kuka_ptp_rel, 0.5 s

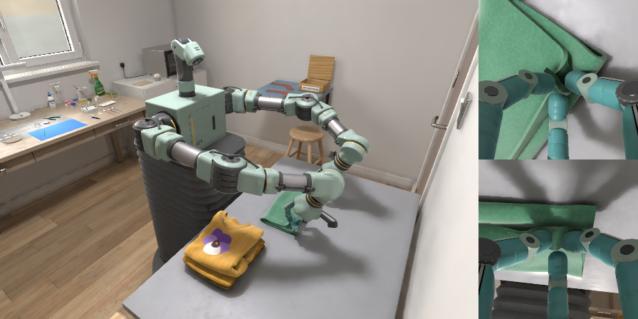R joints 89 9 -100 50 -103 120 -61, 538 -64 813, -44 12 -89, -48 -87 12, 10, tips 0 -15 145, 11 6 144, -10 5 144. L joints 94 16 -113 55 -100 119 54, 538 162 814, -44 1 -90, 45 87 -21, 11, tips 0 15 145, 10 -6 144, -11 -6 144. Torso joints 252. Base. Camera 819 -759 1483, -51 70 -50, 82 58 -2

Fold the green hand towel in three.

R: PTP_REL {A1 1.28, A2 4.44, A3 2.31, A4 9.22, A5 -1.19, A6 -4.00, A7 6.79}
R: GRIP(39.5)
R: SET_thumb({thumb_x 0.0, thumb_y -1.6, thumb_z -0.7})
R: SET_index({index_x 2.6, index_y 1.1, index_z 0.3})
R: SET_middle({middle_x -1.3, middle_y 1.0, middle_z -0.1})
L: PTP_REL {A1 1.73, A2 3.63, A3 2.17, A4 6.63, A5 -1.03, A6 -3.79, A7 5.36}
L: GRIP(39.1)
L: SET_thumb({thumb_x 0.0, thumb_y 2.1, thumb_z 0.3})
L: SET_index({index_x 1.3, index_y -0.3, index_z 0.4})
L: SET_middle({middle_x -1.4, middle_y -1.5, middle_z 0.4})
